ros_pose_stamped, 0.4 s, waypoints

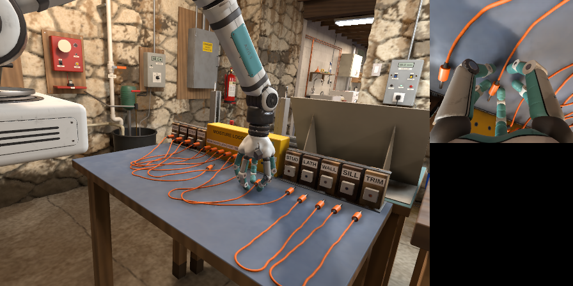R 625 -129 776, 0 1 -100, 32 95 1, 44, tips 0 -30 147, 28 -9 147, 17 25 147, -18 24 147, -28 -9 146. Base. Camera 4 -519 1074, 72 65 -24, 68 -74 6
pose: {position: {x: 0.6251, y: -0.1287, z: 0.7757}, orientation: {x: -0.164, y: -0.986, z: -0.003, w: 0.001}}
gripper: {position: 0.0440}
thumb: {thumb_x: 0.0000, thumb_y: -0.0299, thumb_z: 0.1466}
index: {index_x: 0.0285, index_y: -0.0092, index_z: 0.1466}
middle: {middle_x: 0.0175, middle_y: 0.0246, middle_z: 0.1469}
ring: {ring_x: -0.0179, ring_y: 0.0241, ring_z: 0.1467}
little: {little_x: -0.0283, little_y: -0.0094, little_z: 0.1463}
base: {forward: 0.0000, left: 0.0000, turn_left: 0.000}

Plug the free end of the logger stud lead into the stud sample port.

pose: {position: {x: 0.6252, y: -0.1285, z: 0.7723}, orientation: {x: -0.164, y: -0.986, z: -0.003, w: 0.000}}
gripper: {position: 0.0246}
thumb: {thumb_x: 0.0000, thumb_y: -0.0193, thumb_z: 0.1466}
index: {index_x: 0.0186, index_y: -0.0060, index_z: 0.1466}
middle: {middle_x: 0.0109, middle_y: 0.0149, middle_z: 0.1469}
ring: {ring_x: -0.0112, ring_y: 0.0153, ring_z: 0.1468}
little: {little_x: -0.0192, little_y: -0.0060, little_z: 0.1464}
